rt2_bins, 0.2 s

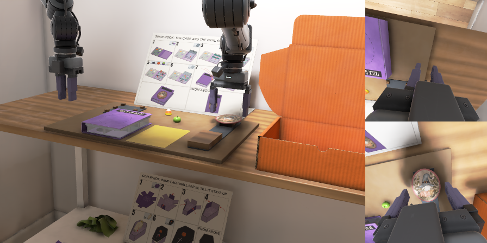R 380 -186 62, 0 0 -100, 0 -100 0, 94. L 181 281 88, 0 0 -100, 1 100 0, 29. Base. Camera -810 -559 376, 88 39 -28, 42 -91 3

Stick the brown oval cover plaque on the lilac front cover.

0 127 128 120 128 128 128 0 128 128 128 128 128 128 176 128 128 128
